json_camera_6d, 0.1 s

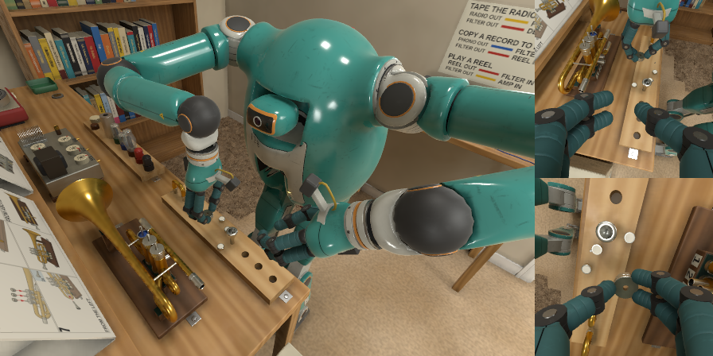R -135 75 646, -7 77 63, -46 53 -71, 15, tips 0 -17 145, 12 16 146, -12 16 146. L 14 89 466, -67 20 72, 55 -51 66, 21, tips 0 19 146, 12 -19 147, -12 -18 146. Base. Camera 1397, 6 -77 -63
{"right": {"position": [-0.135, 0.075, 0.646], "rotation": [0.883, 0.345, -0.319, -0.464, 0.534, -0.707], "gripper": 0.015, "thumb": [0.000, -0.017, 0.145], "index": [0.012, 0.016, 0.146], "middle": [-0.012, 0.016, 0.146]}, "left": {"position": [0.014, 0.089, 0.466], "rotation": [-0.495, -0.837, -0.234, 0.554, -0.511, 0.657], "gripper": 0.021, "thumb": [0.000, 0.019, 0.146], "index": [0.012, -0.019, 0.147], "middle": [-0.012, -0.018, 0.146]}, "base": [0.000, 0.000, 0.000]}

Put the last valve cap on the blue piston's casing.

{"right": {"position": [-0.160, 0.058, 0.610], "rotation": [0.809, 0.413, -0.418, -0.584, 0.483, -0.653], "gripper": 0.000, "thumb": [0.000, -0.007, 0.142], "index": [0.012, 0.009, 0.144], "middle": [-0.012, 0.008, 0.144]}, "left": {"position": [0.014, 0.089, 0.466], "rotation": [-0.495, -0.837, -0.234, 0.553, -0.512, 0.657], "gripper": 0.021, "thumb": [0.000, 0.020, 0.146], "index": [0.012, -0.019, 0.147], "middle": [-0.012, -0.019, 0.146]}, "base": [0.000, 0.000, 0.000]}
